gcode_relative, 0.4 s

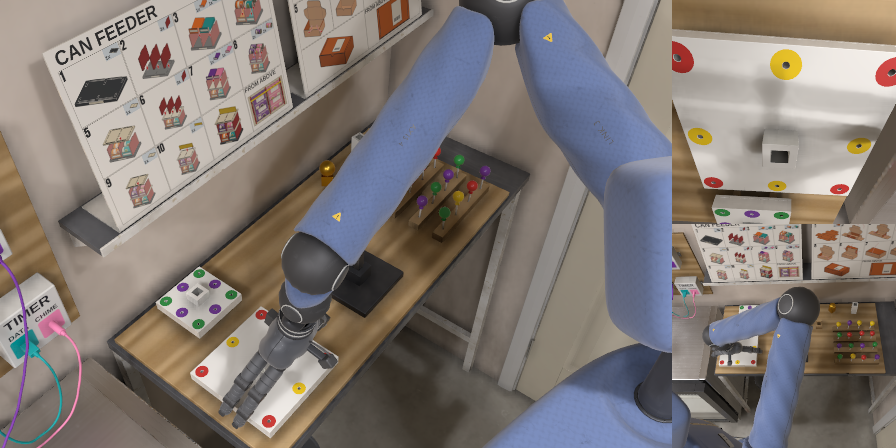R 516 238 69, 23 13 -96, -51 86 0, 152, tips 0 -119 156, 15 118 160, -15 118 160. Base. Camera -127 400 1091, 65 -27 -71, -38 -93 1

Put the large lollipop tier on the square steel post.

G91 G1 X1.0 Y-1.9 Z-0.1
